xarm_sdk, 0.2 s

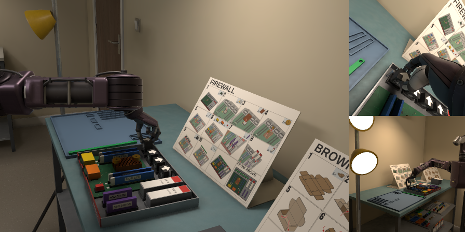R 469 -362 64, 0 -1 -100, 74 -67 0, 23, tips 13 21 104, 20 56 106, 6 57 105, -9 35 47, -18 35 43. Base. Camera -485 -886 554, 86 38 -34, 42 -91 4
arm.set_servo_cartesian([468.7, -362.2, 64.1, 179.8, 0.3, 47.8])
arm.set_gripper_position(244)
arm.move_thumb(12.8, 20.6, 104.1)
arm.move_index(20.1, 56.1, 105.6)
arm.move_middle(5.6, 56.6, 105.0)
arm.move_ring(-8.5, 35.4, 47.2)
arm.move_little(-18.2, 34.7, 42.8)
base.move(0.0, 0.0, 0.0)

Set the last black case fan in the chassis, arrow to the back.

arm.set_servo_cartesian([468.2, -362.0, 62.7, 180.2, -0.1, 47.8])
arm.set_gripper_position(89)
arm.move_thumb(13.7, 36.0, 99.8)
arm.move_index(19.2, 48.7, 103.3)
arm.move_middle(5.2, 49.8, 102.4)
arm.move_ring(-8.8, 34.7, 47.7)
arm.move_little(-17.9, 34.7, 42.8)
